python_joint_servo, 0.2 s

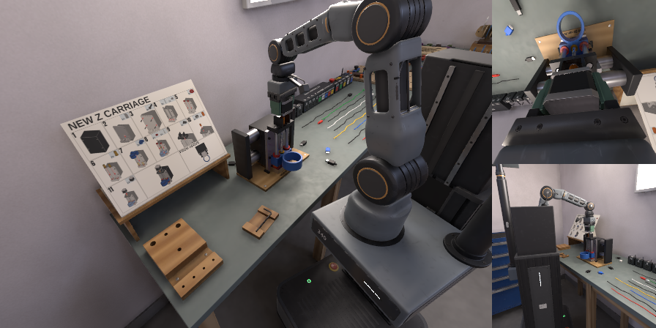R joints 87 11 102 0 67 -16, 79 -419 281, 0 -1 -100, 95 32 -1, 57. Torso joints 479. Base. Camera 509 241 637, -30 -74 -61, -90 43 -8
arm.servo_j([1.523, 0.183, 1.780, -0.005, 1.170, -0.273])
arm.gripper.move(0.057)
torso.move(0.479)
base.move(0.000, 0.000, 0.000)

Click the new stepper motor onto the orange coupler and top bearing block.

arm.servo_j([1.523, 0.186, 1.787, -0.005, 1.159, -0.273])
arm.gripper.move(0.047)
